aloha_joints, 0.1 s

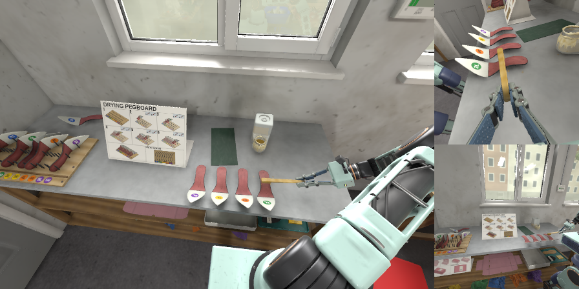R joints 50 71 5 74 30 81 23, 426 -188 62, 0 83 -56, 100 3 4, 13. Torso joints 409. Base. Head 6 49. Camera -2 143 762, 66 7 -75, 10 -99 0
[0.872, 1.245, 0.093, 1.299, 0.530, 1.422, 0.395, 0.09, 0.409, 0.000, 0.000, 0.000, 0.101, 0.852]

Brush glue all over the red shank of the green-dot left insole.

[0.960, 1.216, 0.125, 1.415, 0.509, 1.323, 0.265, 0.07, 0.408, 0.000, 0.000, 0.000, 0.098, 0.850]
